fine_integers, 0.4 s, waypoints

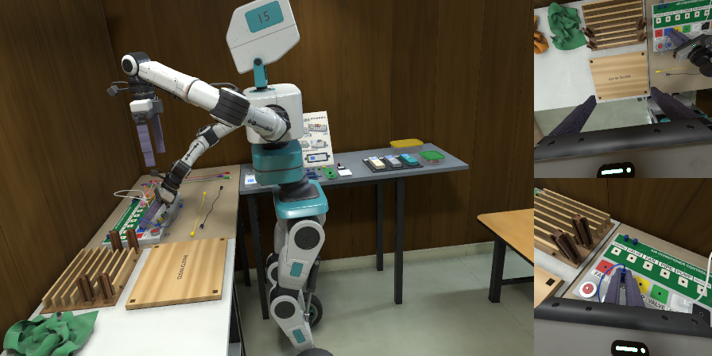R 589 103 849, 67 24 -70, 34 -94 -1, 11. L 409 379 1189, 0 0 -100, 0 -100 0, 128. Base. Camera 100 1493 1481, -1 -94 -34, -99 5 -10
58937,10279,84858,-27375,-4736,-11408,1077,40891,37893,118936,31404,19,18,12800,0,0,0

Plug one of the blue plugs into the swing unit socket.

58785,9910,82634,-27679,-4769,-10994,664,40967,37897,118891,31404,17,4,12800,-7,6,-1
